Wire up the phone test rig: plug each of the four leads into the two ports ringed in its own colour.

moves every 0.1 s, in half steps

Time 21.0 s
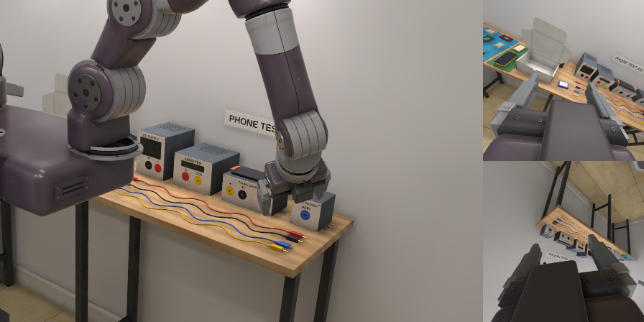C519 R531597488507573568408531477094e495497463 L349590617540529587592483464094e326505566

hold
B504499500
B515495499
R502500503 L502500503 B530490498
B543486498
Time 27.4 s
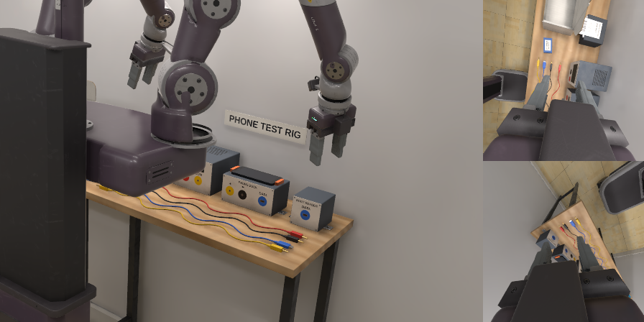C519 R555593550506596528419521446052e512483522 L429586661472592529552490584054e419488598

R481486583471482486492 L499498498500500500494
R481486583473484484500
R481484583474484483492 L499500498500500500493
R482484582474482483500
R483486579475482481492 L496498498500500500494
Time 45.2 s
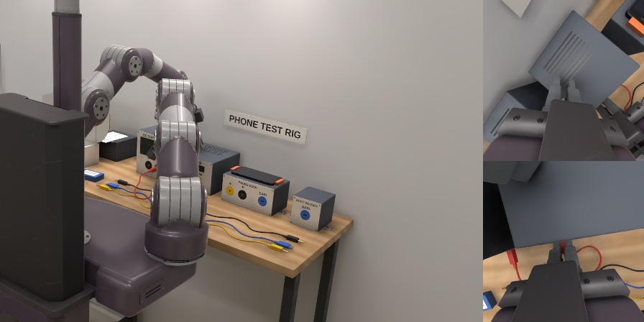C519 R466655661520593531585500447011e466575581 L476638685536592517496520402015e426563617

R498498494503500501500
R497498492
L501508497500498500497
hold
hold
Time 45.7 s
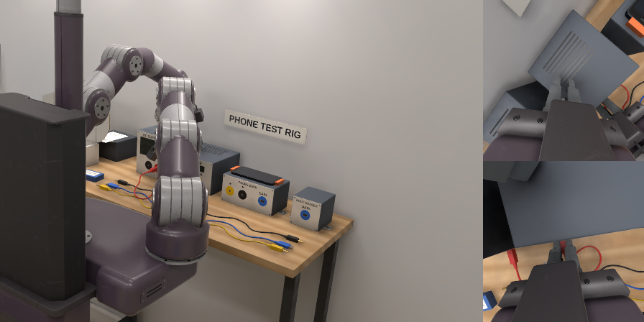C519 R466655661520592533585501447011e466574580 L476638685535592516497518402014e425563616

hold
hold
R498498494499500498512
hold
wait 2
R502488492499502503500
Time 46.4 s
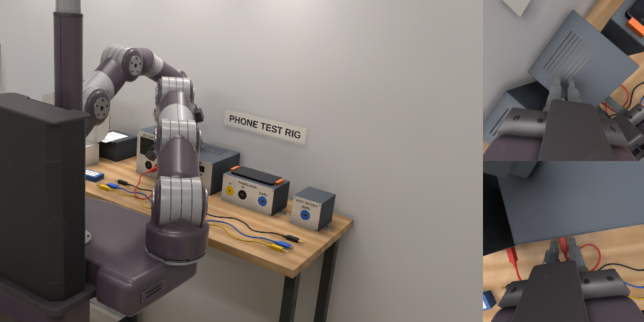C519 R465655661521592532585500447023e465574580 L476638684535592516497519402014e425563616

R501470480501504502500
R509456463500510500500 L499496498
R524452443498520501500 L498474497
R540460430499528503500 L483460478500490500504
R551478425501534502500 L458470448498476501500
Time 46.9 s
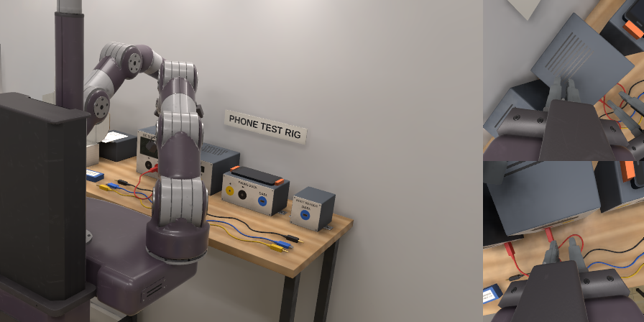C519 R470646650523593530577501436023e467562571 L474634683535592517500518402017e424560614

R557492426501536502500 L442488431497468499503
R559498427499538503500 L438502428496464501500
R560500431499538503500 L442508438494462502500
R562502430498536501500 L449508450494462499500
R562502430500536500500 L454508461494462499500
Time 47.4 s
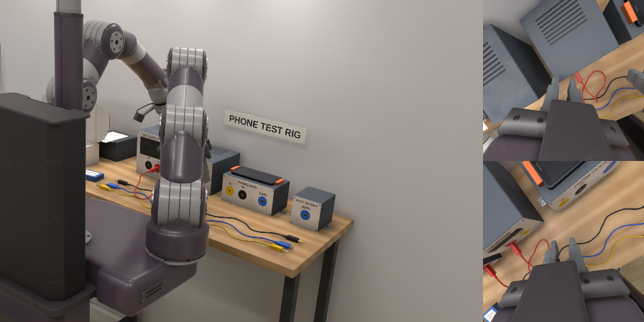C519 R486645631530593522551504414023e474553562 L459634667529593525532515406020e416546598

R559500430501538502500 L460508469496462501500
R560500428501538502500 L463508474494462499503
R560500428501536502500 L467508476494462499500
R560502428501536502500 L467508479494462499500
R560500428500538500500 L468508481496462498500
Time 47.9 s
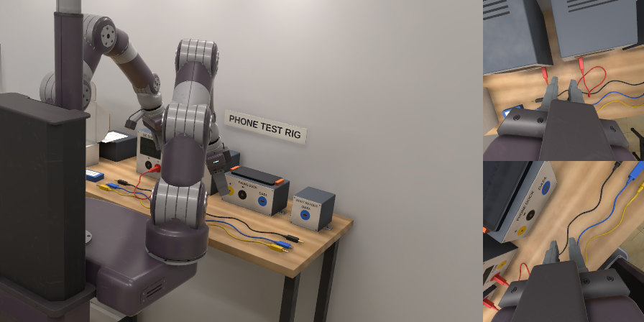C519 R502646612534593513520507402023e480547553 L449637660520593529563511423023e412543592

R560500428500538500500 L469508482496462498500
R559500430501538502500 L470506484496462498500
R559500430503536501500e523484480 L471506486496462498500e497500495
R559502430502536499500 L471508486498462497500
R559502430500538500500 L472508487498462497500
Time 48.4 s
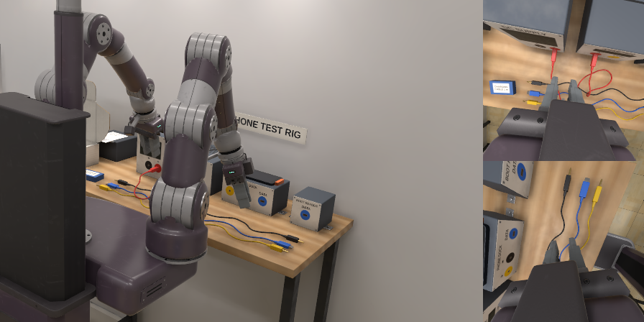C519 R517646594535594503486509401023e486543546 L441639657512594532586506450023e411541589

R559500430502538499500 L472506487498462497500
R557500433502536499500 L473506489498462497500
R552500437502532499500 L472508490498462497500
R542500448502526499500 L472508490498462497500
R531498460499520498500 L472506487499462496500
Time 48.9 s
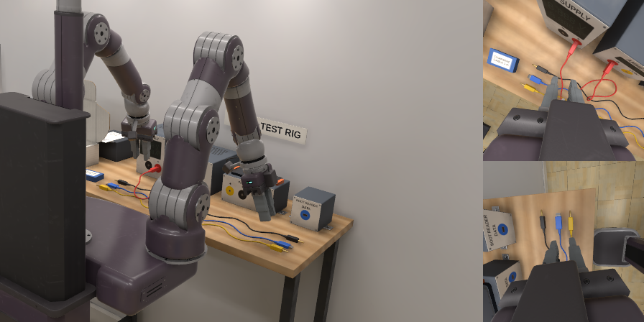C519 R531647577534594495458511410023e491541540 L434641654503594533599502483023e410541587

R522498471499516498500 L472506487499462496500
R516498477500512500500 L471506488501462497500
R511500483500508500500 L471506488501462497500
L472508487499462496500
L473508489499462496500
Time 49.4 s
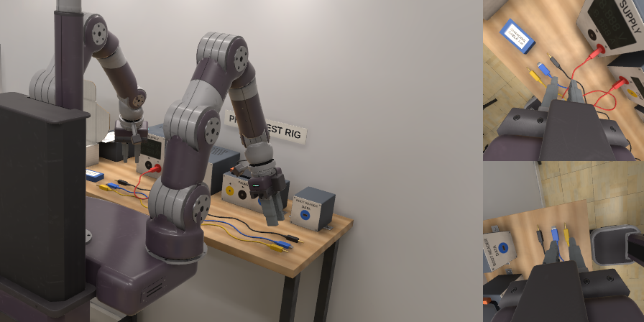C519 R535647572534594491449510415023e493541538 L426644651495594533598499519023e408541586

L472508487501462497500
L472506487502464496500
L472506487502464496500
L472506487502462496500
L472508487502462496500
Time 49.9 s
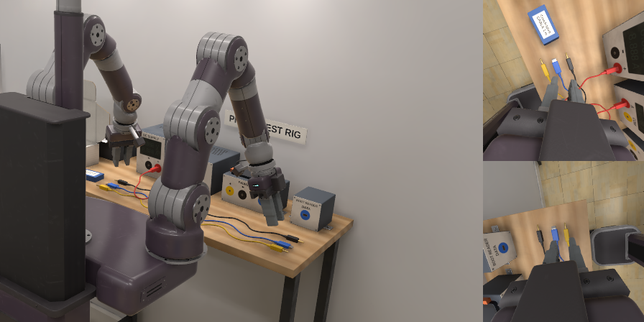C519 R535647572534594491449510415023e493541538 L419646649487594531585495552023e407542585

L473508489502462496500
L472506487502462496500
L473506489502464496500
L475506488502466499500
L479504490502472499500
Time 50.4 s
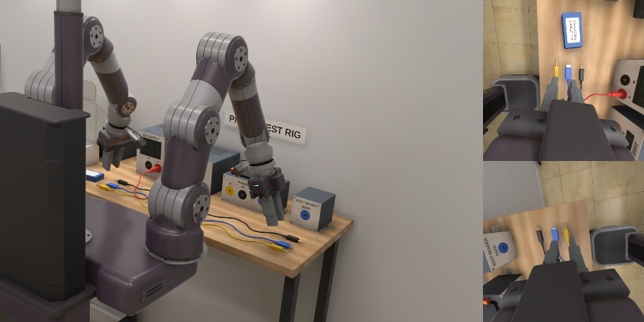C519 R535647572534594491449510415023e493541538 L412648646480594527562491578023e407543586

L486502493502478499500
L488502493502484499500
L491502494502490499500
L495500496502494499500
L498498497500496500500
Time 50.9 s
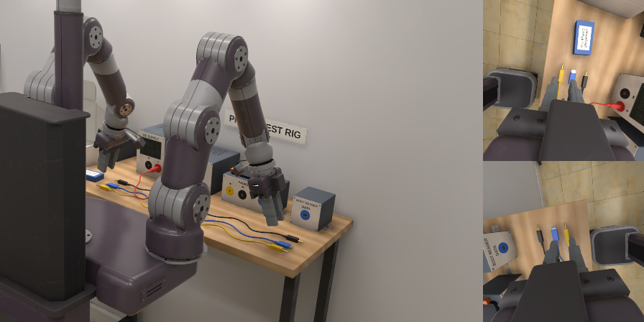C519 R535647572534594491449510415023e493541538 L409649645478594525551489585023e406544586

L499498498
hold
hold
R501514497500500500497 L500514500500500500497
R502532496500500500494 L500532500
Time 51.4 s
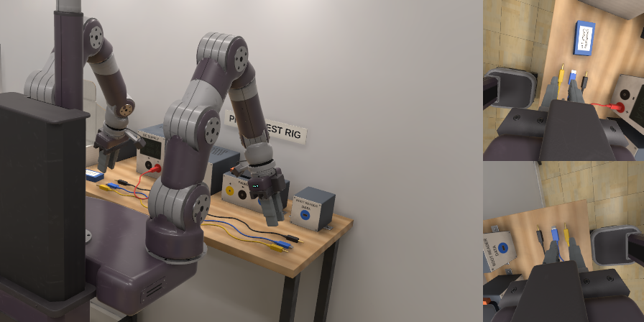C519 R535648572534594491449510415021e494542539 L409651645477594525550490586022e407544587

R503544498 L499544503500502500495
R502550496 L499550503
R503546493 L498544504502500499500
R503536493 L496536501
R503528493 L493528500
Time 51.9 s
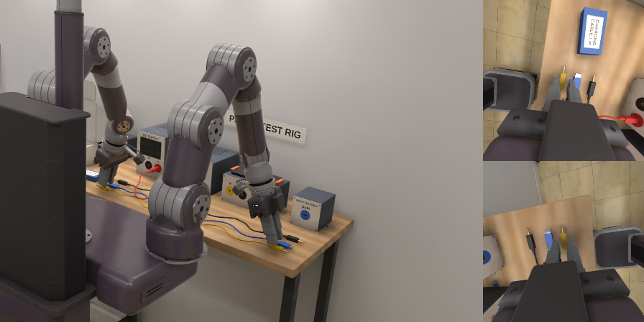C519 R536660572534594491449510415017e498548546 L409662646477594525551490586017e409551594

R504522495 L496522501
R502512496 L497512499
hold
L499502498
R497498499500500500483 L499502498500500500483
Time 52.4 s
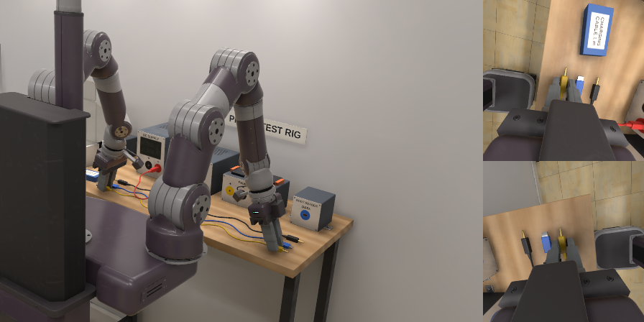C519 R537664571534594491449510415017e500550548 L408666646478594525551489586017e409553596

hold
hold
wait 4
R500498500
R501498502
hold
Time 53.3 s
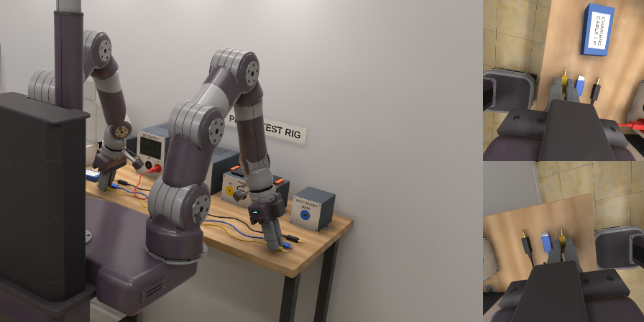C519 R537664571534594491449510415011e500550548 L408666646477594525551490586011e409553596

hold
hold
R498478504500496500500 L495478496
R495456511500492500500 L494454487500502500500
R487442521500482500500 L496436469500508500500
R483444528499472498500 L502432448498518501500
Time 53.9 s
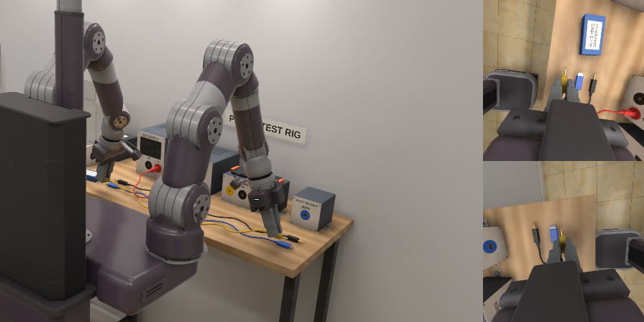C519 R536656574535594493456510411012e496545544 L407658643478594526553489584012e407547589

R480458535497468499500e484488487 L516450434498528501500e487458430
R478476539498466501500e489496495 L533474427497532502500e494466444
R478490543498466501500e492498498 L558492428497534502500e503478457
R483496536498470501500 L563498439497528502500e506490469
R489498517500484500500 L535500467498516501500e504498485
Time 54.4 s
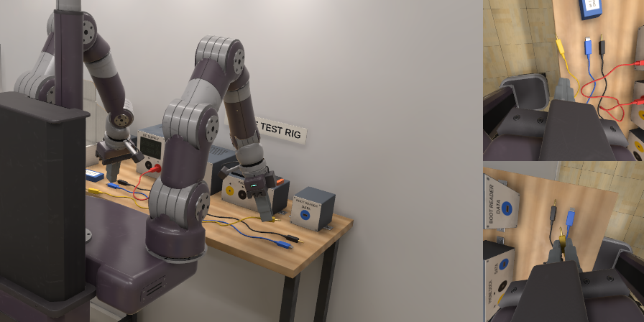C519 R530650584535594501484508402011e492544543 L418650626484594530574491567000e405540574

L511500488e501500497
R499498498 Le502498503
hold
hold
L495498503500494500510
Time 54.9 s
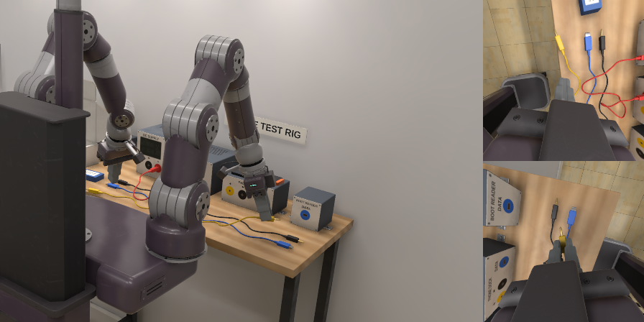C519 R530650585535593503486508401011e492543543 L419650624484594530575491565002e406539573

R499498498 L487496509500488500508
L480496513500480500500e502496513
Re500498500 L475494517502474499506e504494521
L470494523502470499500
L466494525502466499510
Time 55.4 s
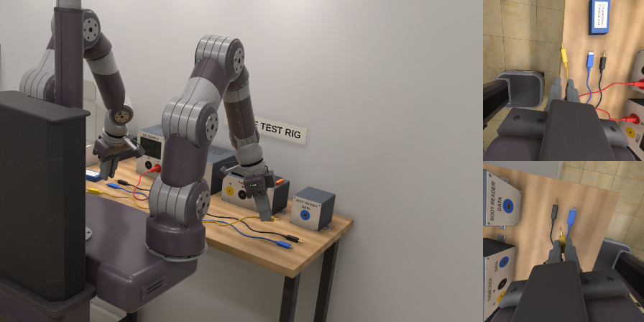C519 R530650585535593503486508401011e492543543 L413650630479594526558491581017e406538578

L466492525502464499500
L468492524502466499504
L471494522500470500500
L476494518500474500500
L482496512503480501500
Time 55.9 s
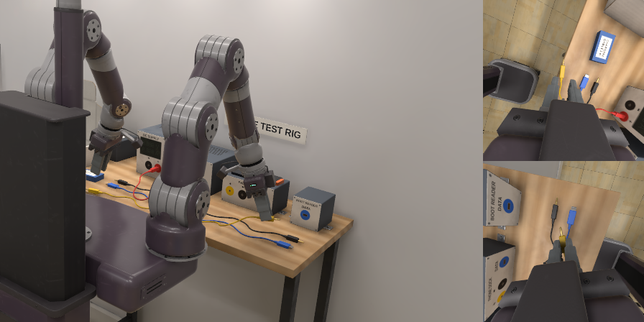C519 R530650585535593502486508401011e492543543 L405648636473594519533490594021e406539583

L487496506503488501500
L492496503501494502500
hold
L499498498500500500500
hold
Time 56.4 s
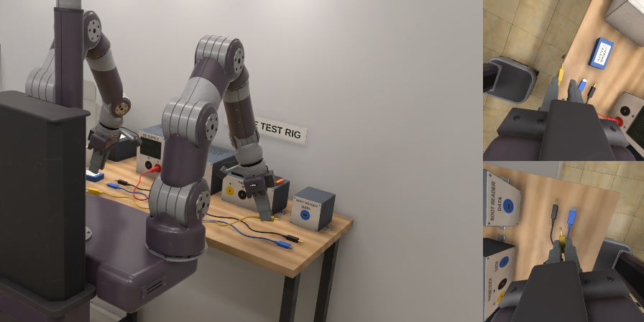C519 R530650585535593502486508401011e492543543 L404648637472594519529490595021e406540584

hold
L500516500
L498534501
L497548502
L495552503
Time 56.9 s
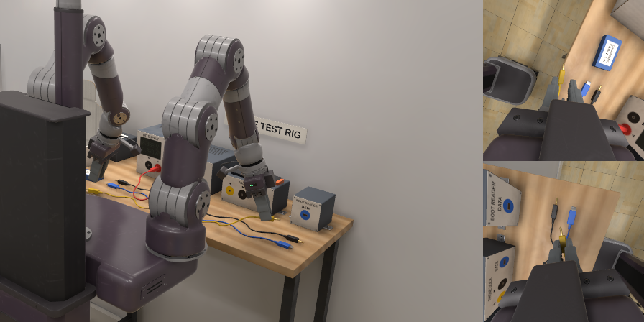C519 R530650585535593503486508401011e492543543 L403656637472594519529490595021e407543589

L494546502502502499500
L493538500
L493530500
L494524499
L497514499
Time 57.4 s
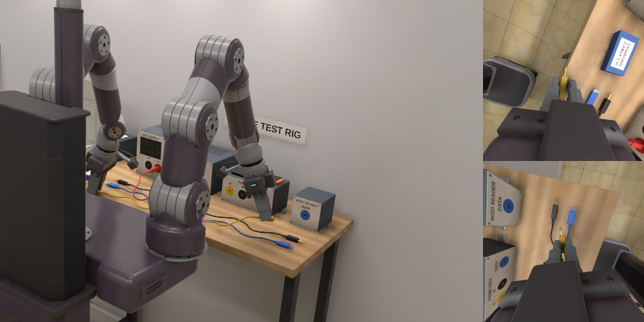C519 R530650585535593502486508401011e492543543 L402666638472594519530490595021e408549596

hold
hold
L499496498500500500479
hold
hold
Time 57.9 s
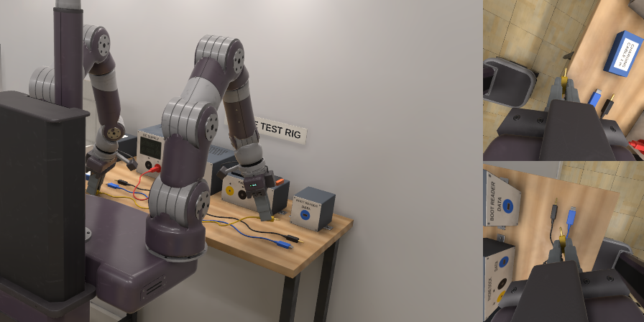C519 R530650584535593503486508401011e492543543 L401666637472594518530490595011e408549596

hold
hold
hold
R498498504500496500500 L502474506
R496498508500492500500 L504448502503502501500
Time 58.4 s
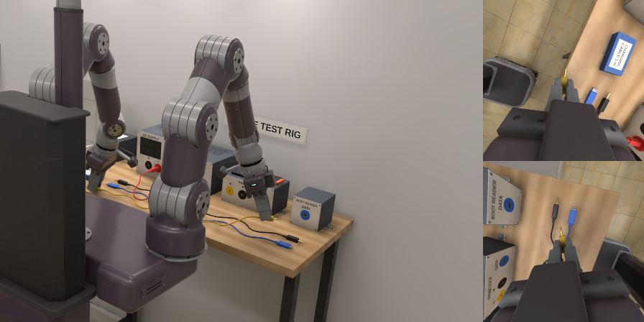C519 R530650585535593503488508401011e492543543 L402662638472594519530489595011e408548595

R492498510500490500500 L511434483500512500500
R492498510500488500500 L523434470498522501500
R490498514500486500500 L537454461498532501500
R487498521500482500500 L552478456497536502500
R486498526500478500500 L570492451497536502500
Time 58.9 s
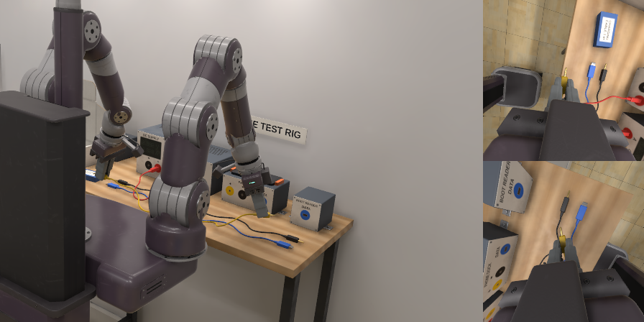C519 R527649590535593507502507400011e491544544 L411650629476594525553491584011e406540580

R483498528499474498500 L584496446496538501500
R481498529497472499500 L588500451497538499500
R483498528498474501500 L584500463497538499500
R484498530500474500500 L571502484497538499500
R482498531500474500500 L557502503497538499500
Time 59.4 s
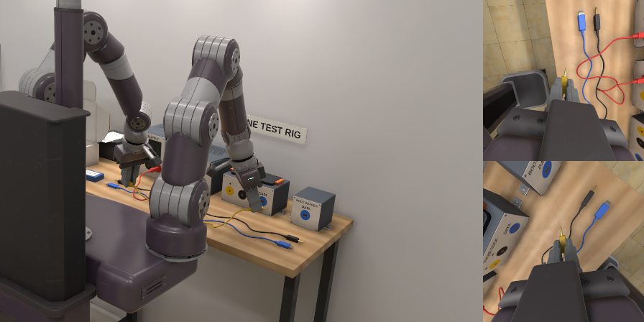C519 R523649598533593514527505404011e490544547 L432650621485594531579493561011e411539575

R481498529499474498500 L546500515498538501500
R481498529499474498500 L539500522499538503500
R481498529500472500500 L535500527499538503500
R483498528500474500500 L533500531500538500500
R483496528499474498500 L531498532500538500500
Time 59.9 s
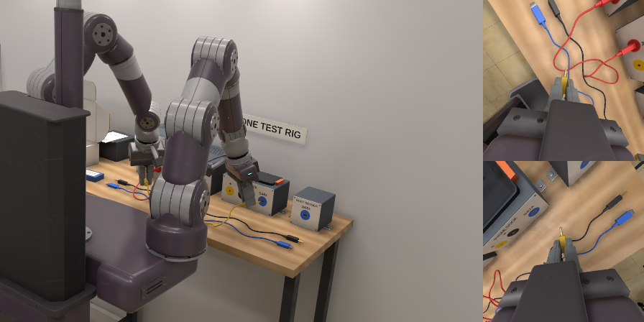C519 R518649607529593520549504413011e489545550 L443651628495594533596495529011e416540579

R480496528499474498500 L528498534501538502500
R480498528500474500500 L524498537502538503500
R481498529500474500500 L526498538501538502500
R481498529499474498500 L526498538501538502500
R481496529501474497500 L526498538501538502500
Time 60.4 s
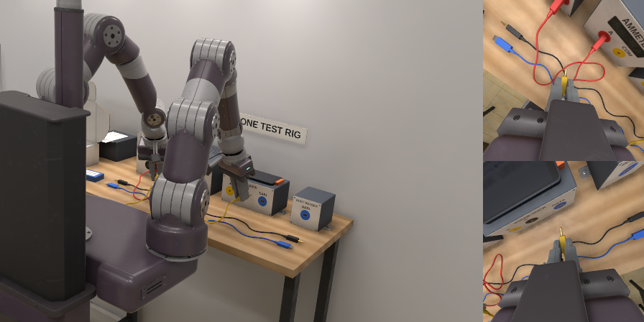C519 R513649615525593526569501428011e488546553 L450651638505594534600497494011e419542586

R482498527501474497500 L524498537501538502500
R483498526500476500500 L524498537504538502500
R486498522500478500500 L524498537504540502500
R488496518500482500500 L524498537501538502500
R489498512500486500500 L522498533501534502500
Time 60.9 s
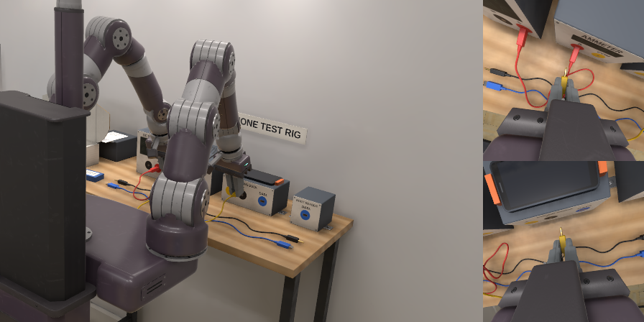C519 R509649622520593530583500444011e487547556 L457651649515594531592499460011e421544593

R491498508500490500500 L518498527503528501500
R494498506502494499500 L514498517503522501500
R496498505502494499500 L508498509501514502500
L503498505500508500500
hold
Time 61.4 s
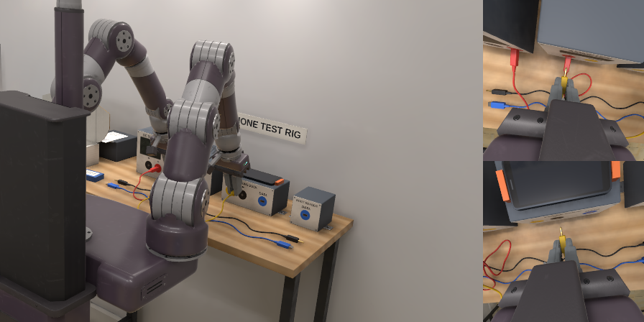C519 R508649624519593531586500448011e487548557 L460651653519594529585500447011e422545597

L501498497502500499500
hold
hold
hold
hold
R481502511497500499500
